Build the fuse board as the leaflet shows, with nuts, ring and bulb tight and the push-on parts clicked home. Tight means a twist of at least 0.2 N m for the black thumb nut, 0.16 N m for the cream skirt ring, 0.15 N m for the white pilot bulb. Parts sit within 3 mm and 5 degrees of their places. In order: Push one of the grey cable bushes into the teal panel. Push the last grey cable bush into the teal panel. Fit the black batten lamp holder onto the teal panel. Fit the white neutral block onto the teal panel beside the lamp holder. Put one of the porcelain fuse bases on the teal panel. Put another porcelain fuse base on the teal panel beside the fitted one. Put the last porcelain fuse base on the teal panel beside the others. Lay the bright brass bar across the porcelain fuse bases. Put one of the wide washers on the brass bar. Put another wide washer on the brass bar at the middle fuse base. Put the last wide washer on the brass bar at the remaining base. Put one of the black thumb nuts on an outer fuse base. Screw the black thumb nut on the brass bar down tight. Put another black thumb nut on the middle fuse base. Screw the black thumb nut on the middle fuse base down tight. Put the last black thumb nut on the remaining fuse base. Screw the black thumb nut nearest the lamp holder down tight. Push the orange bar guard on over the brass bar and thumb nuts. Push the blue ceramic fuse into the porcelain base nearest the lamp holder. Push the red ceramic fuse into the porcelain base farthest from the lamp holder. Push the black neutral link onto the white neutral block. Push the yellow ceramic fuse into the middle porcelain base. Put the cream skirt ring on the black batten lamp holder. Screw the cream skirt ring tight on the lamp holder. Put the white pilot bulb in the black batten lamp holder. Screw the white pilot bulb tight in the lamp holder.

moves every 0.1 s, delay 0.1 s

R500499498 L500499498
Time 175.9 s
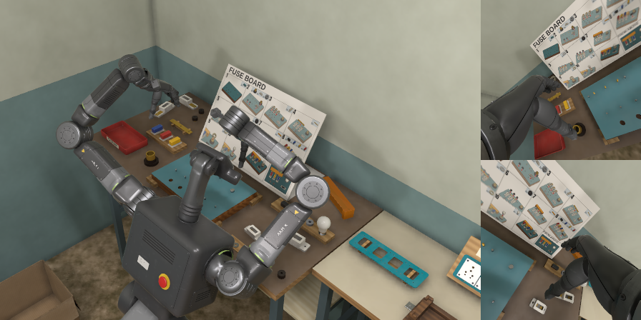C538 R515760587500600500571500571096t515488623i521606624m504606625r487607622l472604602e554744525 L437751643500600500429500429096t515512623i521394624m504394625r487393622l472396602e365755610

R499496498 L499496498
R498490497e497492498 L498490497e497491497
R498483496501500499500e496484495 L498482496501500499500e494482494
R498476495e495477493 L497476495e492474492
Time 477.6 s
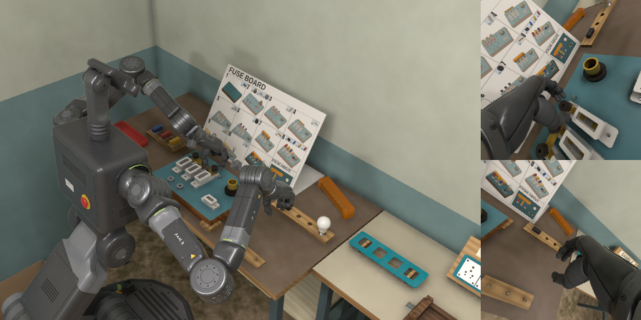C538 R530777542500600500575500566031t515524624i523569625m506570625r490540566l478539560e485759459 L481799624500600500403500474031t515476624i524430626m506431625r490460566l479461559e405734679

L500500500501441500500
L499502500501439501500e546506461
L498503499500443501500e539508463
L499501500500450501500e530505468
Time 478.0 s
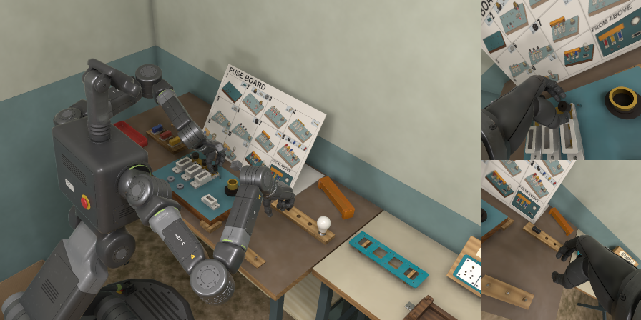C538 R531777542500600500575500566031t515524624i523569625m506570625r490540566l478539560e485758459 L481800624501600499454500411031t515476624i524430626m506431625r490460566l479461559e422735666

L498500500501465501500t500495500i500506500m500505500
L498500500501483501500
L499499500500505501500i500507500m500506500e500489498
L499499501500524500500t500496500i500507500m500506500e490477508
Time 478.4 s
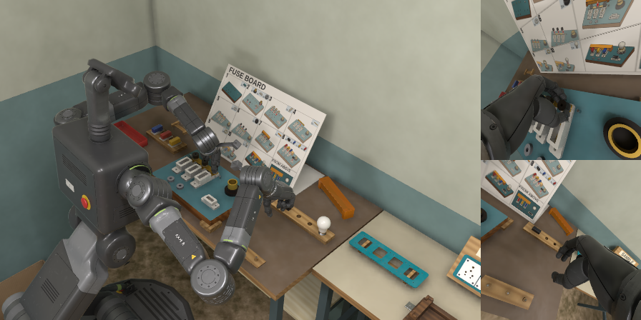C538 R531777542500600500575500566031t515524624i523569625m506570625r490540566l478539560e486758459 L481800624500600500492500400022t515472624i524435626m506435626r490460566l479461559e430737657

L498499501500541500500i500507499m500501499
L498500500500552500500t499499500i500502499m500502499
L498500500500558500500t499493498i499503498m500504498r500500499
L498499501500560500500t500488497i498506498m500507498r500500497l500500498
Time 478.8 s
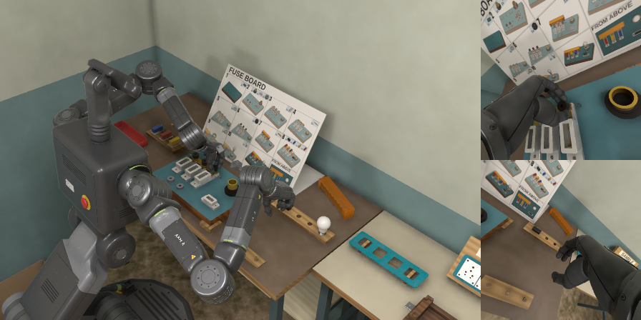C538 R531777542500600500575500566031t515524624i523569625m506570625r490540566l478539560e486758459 L481800624500600500437500422020t516472625i524439626m506437625r490460566l479461559e423730665

L498499501500559500500t500485496i498508498m500507498l501500497e457501532
L499499501500556500500t500486496r500500497
L499499502499551499500i499508497m500507497r500500497l501499497e468498518
L499499502499544499500r500500497
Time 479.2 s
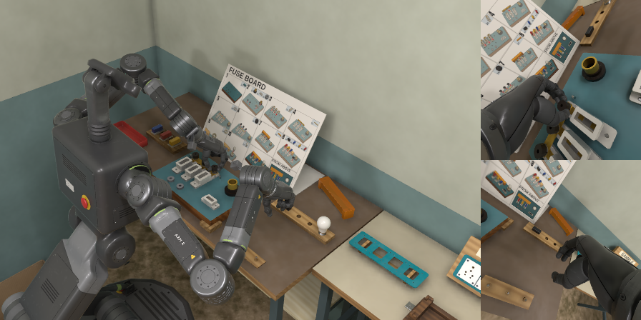C538 R530777542500600500575500566031t515524624i523569625m506570625r490540566l478539560e486759459 L481801623499600501400499492017t516471624i523439626m506437626r490460562l480461556e407730677

L499499502499537499500t499486496r500500497l500500498
L500499502500534500500i499508498r500500497l500500498
L500499503500533500500
L501498502499532499500e498524505
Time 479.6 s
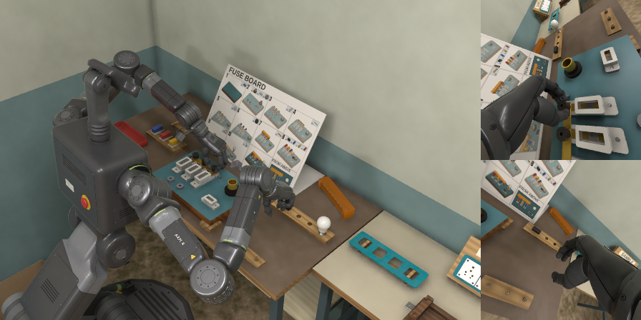C538 R531777542500600500575500566031t515524624i523569625m506570625r490540566l478539560e485759459 L481801624499600501410499544017t516471624i524439626m507438625r491460559l479461553e400729681

L501499502499532499500r499499498l500499499
L501499503499533500500
L501499503500539500500
L501499502500546500500r500498499l500499499
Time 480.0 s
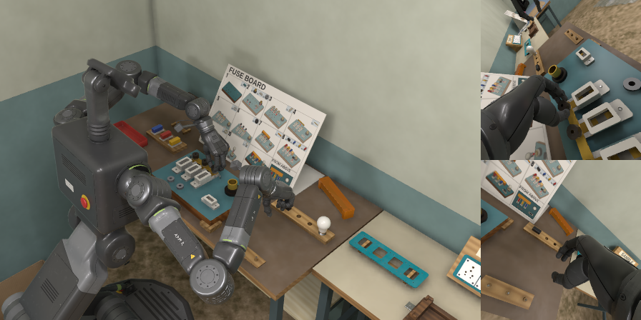C538 R530777542500600500575500566031t515524624i523569625m506570625r490540566l478539560e485759459 L481801624500600501440499580017t517471624i525439626m507438625r490459557l479459552e401739682

L501499502500552500500
L502499502499556500500e542514473
L502499502499559500500
L502499501500560500500
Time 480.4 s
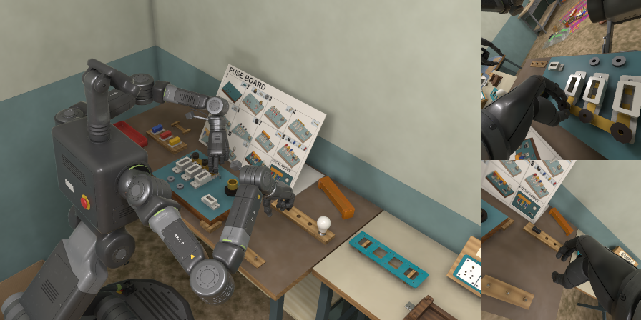C538 R530777542500600500575500566031t515524624i523569625m506570625r490540566l478539560e485759459 L481801624500600501499499600017t517470624i525439626m507437625r490458556l478459551e412749675

L502499500500557500500e543497458
L502499500500550500500
L501499500500536500500t499493498i499505499m499504499
Lt500501500i500501500m500501500
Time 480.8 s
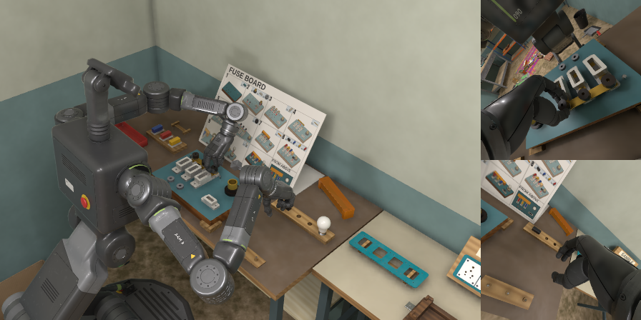C538 R531777542500600500575500566031t515524624i523569625m506570625r490540566l478539560e485758459 L481800624501600500575500566017t517469624i525438626m507437625r490458556l478459551e428748660

Li500499500m500499500
Lt499502500m500499500
Lt499502500i499499499m500498499
Lt499503500i499498499m500498499
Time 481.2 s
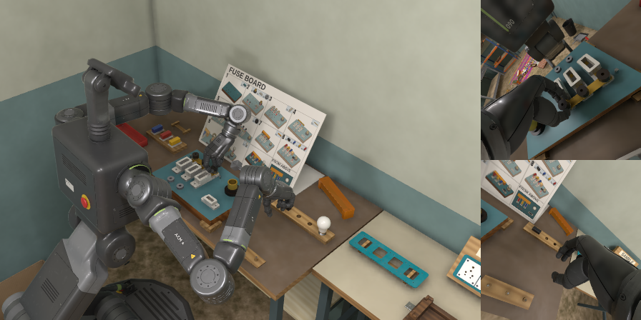C538 R531777542500600500575500566031t515524624i523569625m506570625r490540566l478539560e485758459 L481800624500600500580500560022t517471624i525436626m507434626r490458556l478459551e431748657

Lt499505500i499493499m500495499r500500503l500500502
Lt499504500i499493499m500496500r500501504l500501503
L499498500500490500500t499502500i499496500m500498500r500503504l501502506
L499496500500474500500t499501500i499500500r500501505e487499517
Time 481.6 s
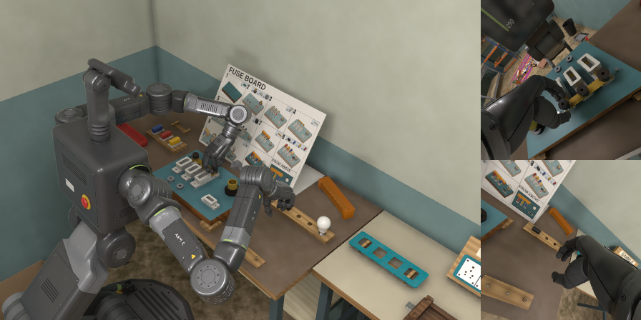C538 R531777542500600500575500566031t515524624i523569625m506570625r490540566l478539560e485758459 L482801624500600500580500560031t517476624i524430625m507430625r490458559l478459553e431748657

L498496501500458500500t499500500i500502500r500501504l500500503e475499529
L498497502500447500500r500499503l500500502e464500537
L498498501499442500500r500500502
L498498500499439500500r500500502e454497536
